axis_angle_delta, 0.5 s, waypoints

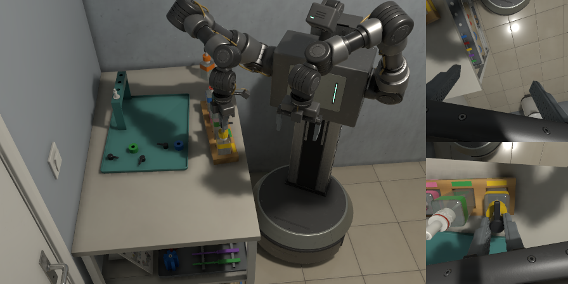R 393 -268 164, 0 0 -100, 70 72 0, 21. L 457 23 291, 0 0 -100, 0 100 0, 110. Base. Camera 1498 244 1289, -63 -32 -71, -42 91 -4

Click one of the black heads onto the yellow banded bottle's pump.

right position: 0.0 0.0 -0.5; rotation: 0.00 0.90 -0.43 0.1; gripper: 4.0
left position: 0.1 0.0 0.0; rotation: 0.07 1.00 0.00 0.1
